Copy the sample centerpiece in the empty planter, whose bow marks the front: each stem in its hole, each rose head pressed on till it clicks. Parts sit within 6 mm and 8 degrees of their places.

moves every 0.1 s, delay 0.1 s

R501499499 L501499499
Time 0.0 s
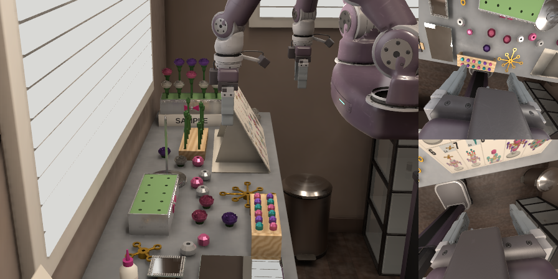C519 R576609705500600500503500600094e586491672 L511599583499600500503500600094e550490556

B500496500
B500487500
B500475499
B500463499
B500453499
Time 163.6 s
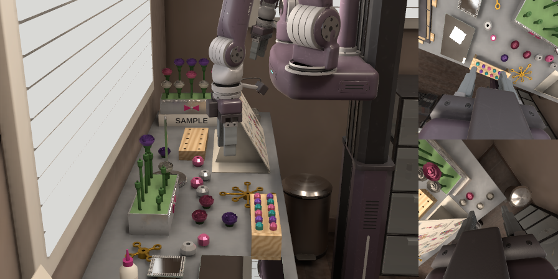C519 R548615815482598510554501584059e563512759 L510610554500600500478500598051e531488570

R501555499
R500555498
R500554498
R500550498
R501545499
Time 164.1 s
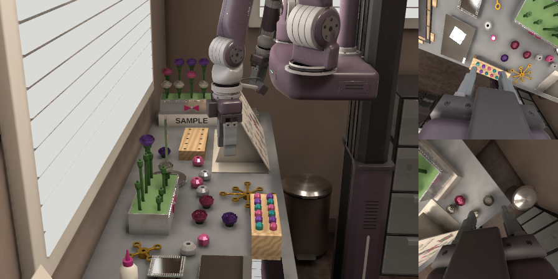C519 R548644815482598510554501584059e562535764 L510610554500600500478500598051e531488570

R501537499501500499500
R501529498
R500521498
R500514499501500501500
R500507499
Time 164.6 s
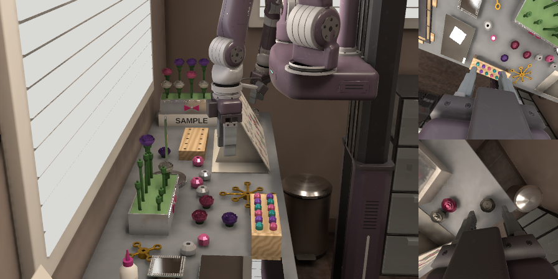C519 R548658815483598511554500584059e562549765 L510610554500600500478500598051e531488570

R500502499
hold
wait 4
R500499498
R500499497
hold
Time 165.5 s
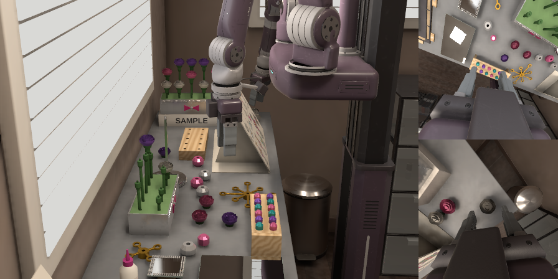C519 R548659815482598511554500584059e562549765 L510610554500600500478500598051e531488570

hold
hold
R499507500
R497516500
R496522501
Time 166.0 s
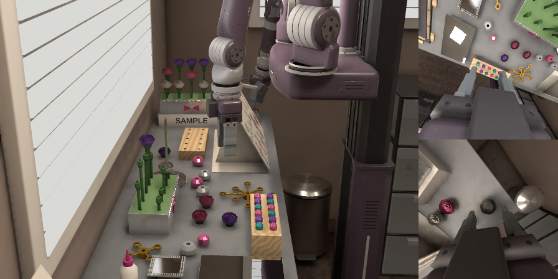C519 R547662815482598510554501584059e562553765 L510610554500600500478500598051e531488570

R496524502
R496521502
R497516501
R499508500
hold
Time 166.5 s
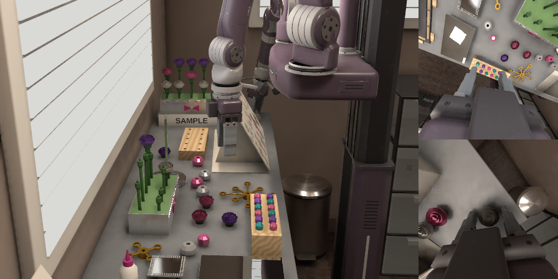C519 R545672816483598510554501584059e561565763 L510610554500600500479500598051e531488570

R500499500
R500499500501500500460
R500499500500500500460
R500499499500500500460
R500499499500500500490
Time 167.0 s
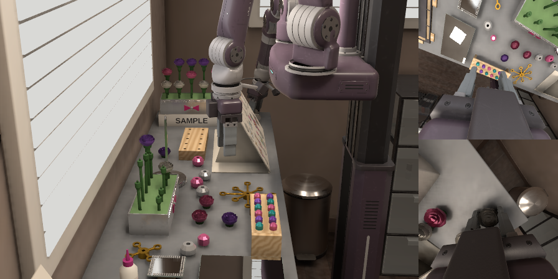C519 R545672816483598511554500584041e561565763 L510610554500600500478500598051e531488570

R500499499500500500490
R500498499500500500490
hold
R501499499
hold
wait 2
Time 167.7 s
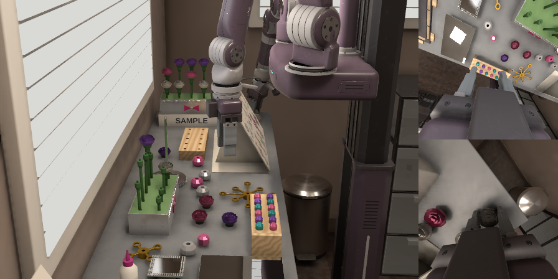C519 R545672816483598511554500584040e561565763 L510610554500600500478500598051e531488570

R500491499
R500482499
R500469500
R500460499
R500450499
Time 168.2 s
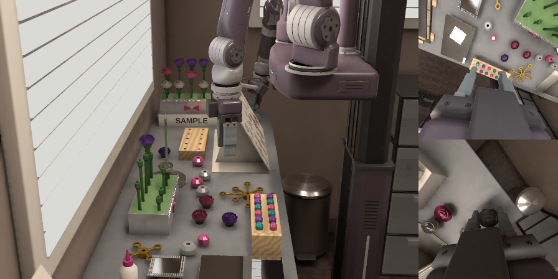C519 R545661816482598512554500584040e561552765 L510610554500600500478500598051e531488570

R500444499
R500441499
R500441499
R500442499
R500442498
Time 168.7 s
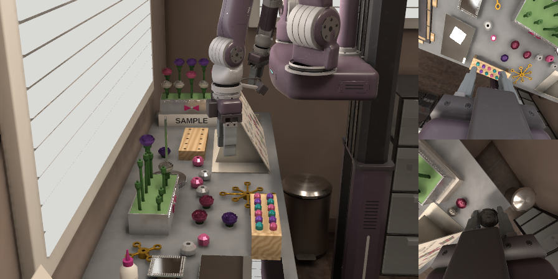C519 R545632816483598512554500584040e561525762 L510610554500600500478500598051e531488570

R498442493499499500500
R495445485499497500500
R489455472499493500500
R483466460499490500500
R479479451499489500500
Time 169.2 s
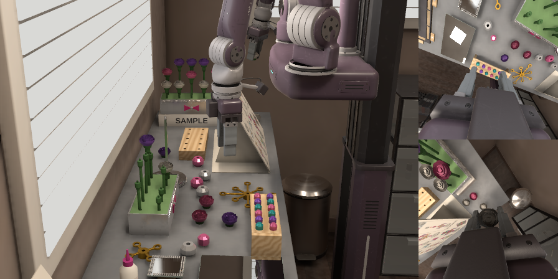C519 R541607806482598510546499589040e559502751 L510610554500600500478500598051e531488570

R478489446499488500500
R478494445499487500500
R478495445499487500500
R478495445499488500500
R478494445499488501500
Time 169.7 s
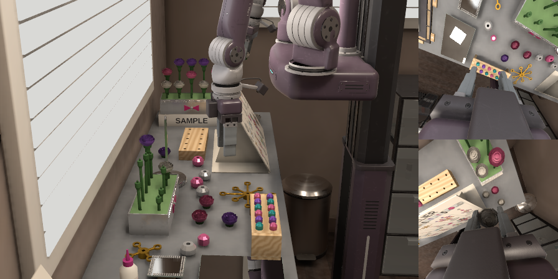C519 R530603777481598507526499596040e554490736 L510610554500600500478500598051e531488570

R478494445498487501500
R478495445499487500500
R478495445499487500500
R478495446499487500500
R479495446501488498500
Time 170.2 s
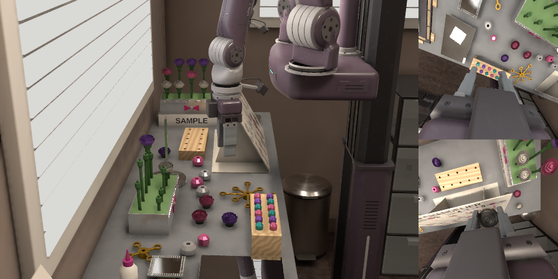C519 R518601749480598502504499600040e548484720 L510610554500600500478500598051e531488570

R480495447503489496500e482486473 Le501500500
R479495447504488497500
R478495447504488498500
R478495447503488499500
R477494447501488500500
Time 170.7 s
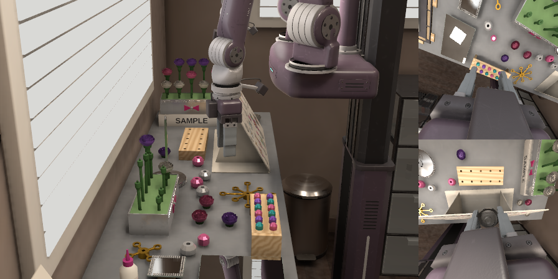C519 R508599721485599507483491598040e537477707 L510610554500600500478500598051e531488570

R476493446499488501500
R476492445498487502500
R476491444496487502500
R475491443494487502500
R476491443492486501500
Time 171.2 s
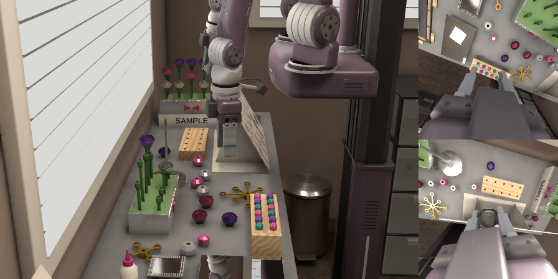C519 R496597693482598500462493592040e530475692 L509610554500600500478500598051e531488570

R477491443491485501500
R477492444494486500500
R477493444497487500500
R476494445498488500500
R477493445498488500500
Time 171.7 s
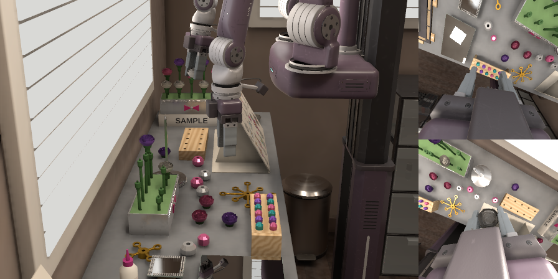C519 R485594664484598489441499581040e527478679 L509610554500600500478500598051e531488570

R478493445498487500500
R479494446499487501500
R479496446499487501500
R479499446499488500500
R481510449498489500500
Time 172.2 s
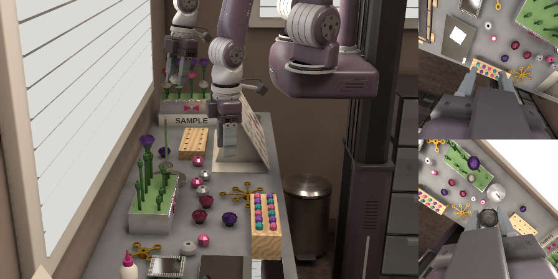C519 R473592635487598486424500565040e522484665 L510610554500600500478500598051e531488570

R483523456498490501500
R488538470499492501500
R494549484
R499555494
R501555499
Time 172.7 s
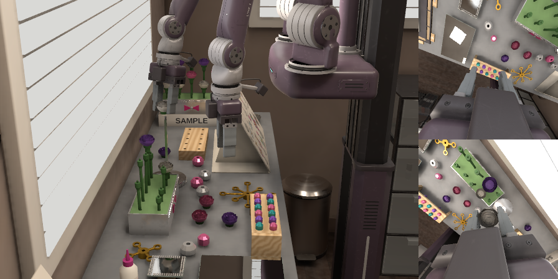C519 R468613621489598484418500557040e511503654 L509610553500600500478500598051e531488570

R501552501
R501547501
R502539501
R502531501
R501522501
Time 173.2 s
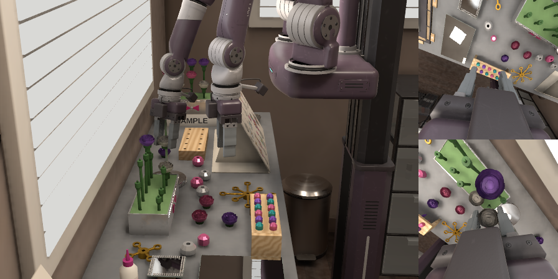C519 R468636621489598483418500557040e505520650 L509610553500600500478500598051e531488570

R501515501
R501507501
hold
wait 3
R501500502
hold
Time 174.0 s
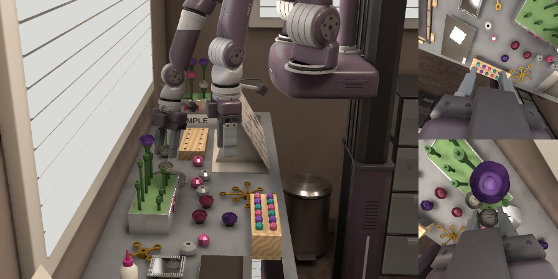C519 R468640621488598483418500557040e504524650 L509610554500600500478500598051e531488570

R502499502
hold
hold
hold
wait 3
R504505503
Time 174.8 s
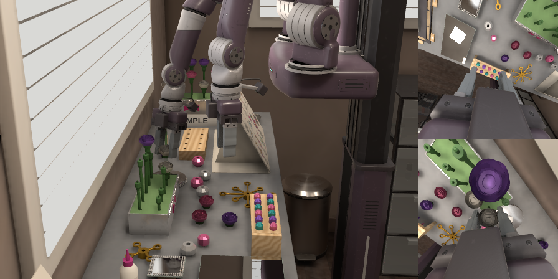C519 R468640621488598483418500557040e504524650 L509610554500600500478500598051e531488570

R507510505
R506511505
R502509502e496507498 Le501500500
R499508499
R498508498
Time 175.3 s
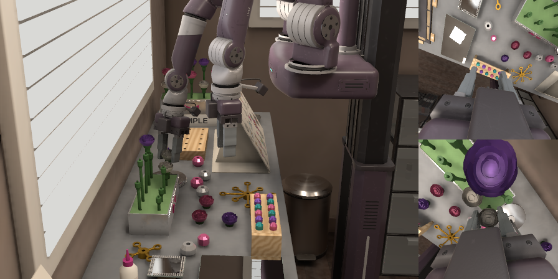C519 R469645622489598483418500557040e503528649 L510610554500600500478500598051e532488570

R498507498
R500506500
hold
R502501501
hold
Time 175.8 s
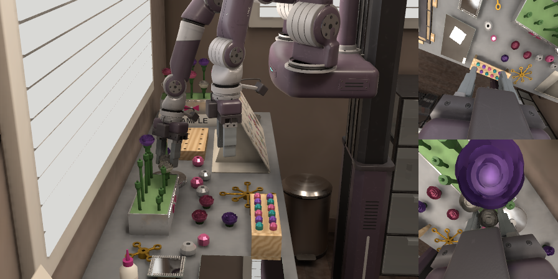C519 R469648622488598483418500557040e503531649 L510610554500600500478500598051e532488570

hold
R502504502
R502507502
R503511502
R503513502
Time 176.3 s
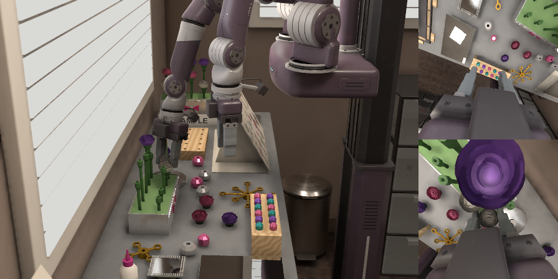C519 R468648621488598483418500557041e503531649 L510610554500600500478500598051e531488570

R503507502
R503501502
R503500502
hold
R503500502
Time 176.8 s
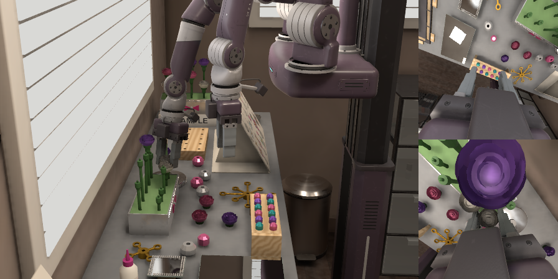C519 R468648621488598483418500557040e503531649 L509610553500600500478500598051e532489570

hold
R502500502500499500511
hold
hold
hold
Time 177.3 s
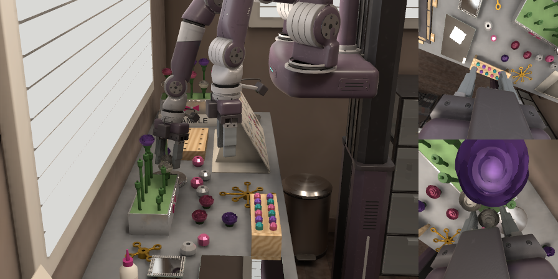C519 R469649622488598483417500556051e503531649 L509610554500600500478500598051e532488570

hold
hold
hold
hold
hold
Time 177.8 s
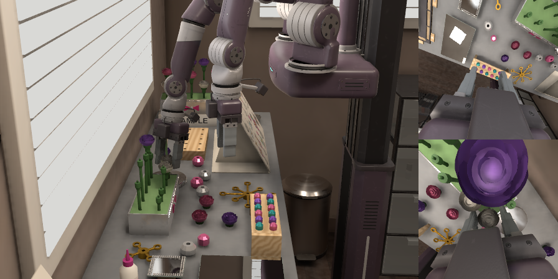C519 R469649622488598483417500556051e503531649 L509610554500600500478500598051e532488570

R502494502
R503488503
R503480504
R504474505
R503466504
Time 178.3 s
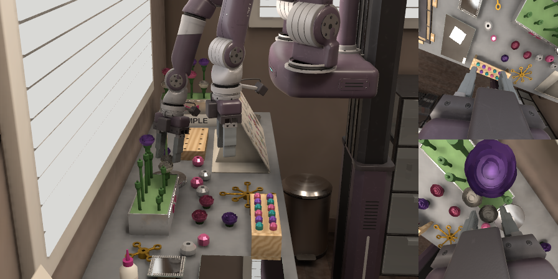C519 R470641623488598483417500556051e504523650 L509610554500600500478500598051e532488570

R502459502
R501451502
R502447505500500499508
R506447515500501500500
R511454526
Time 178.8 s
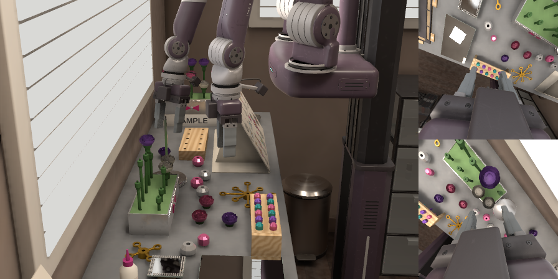C519 R471616626487598482418500557059e511502655 L509610553500600500478500598051e532488570

R515467539499500500500
R519480548499500500500
R520489553499501501500
R521495555
R522497556505502502500
